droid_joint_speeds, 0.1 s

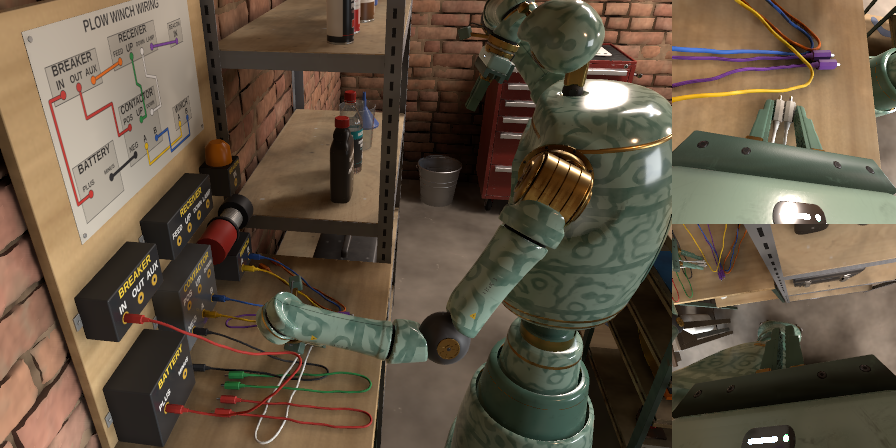R joints 131 36 -66 135 -98 118 -133, 264 -105 418, 32 12 -94, 35 -94 0, 6. L joints 27 25 14 76 111 -138 -39, 465 349 17, 7 -64 -77, -99 -10 0, 29. Torso joints 355. Base. Camera 64 1118 794, 35 -79 -50, -92 -40 0

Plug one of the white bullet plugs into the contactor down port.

[0.00, 0.01, 0.00, 0.00, 0.00, 0.00, 0.00, 0.93, -0.03, 0.23, -0.17, 0.24, 0.39, -0.04, 0.34, 0.76, 0.000, 0.000, 0.000, 0.00]
